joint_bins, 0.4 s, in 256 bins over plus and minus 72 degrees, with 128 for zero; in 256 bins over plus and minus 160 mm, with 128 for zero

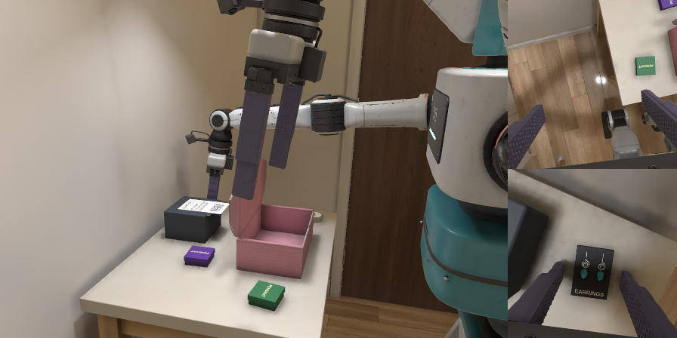R joints 83 9 -88 6 92 -76 -24, 688 -295 841, 13 5 -99, 34 -94 0, 74. L joints 149 53 -115 119 123 -91 59, 362 228 1122, 16 0 -99, 0 -100 0, 128. Torso joints 341. Base. Camera 219 682 1258, 31 -91 -27, -94 -33 2

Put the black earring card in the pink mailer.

126 129 141 130 115 129 129 148 128 128 128 128 128 128 128 255 128 128 128 128
